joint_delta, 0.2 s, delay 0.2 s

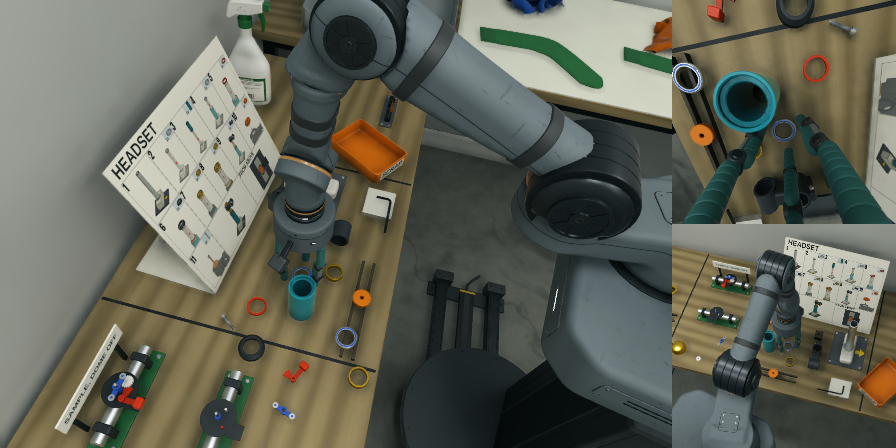R joints -19 15 61 115 -3 5 51, 529 76 28, 0 0 -100, 73 69 0, 53. Torso joints 815. Base. Camera 341 475 792, 19 -56 -81, -90 -42 8

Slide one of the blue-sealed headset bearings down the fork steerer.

R494510528486488480526500 B500500500
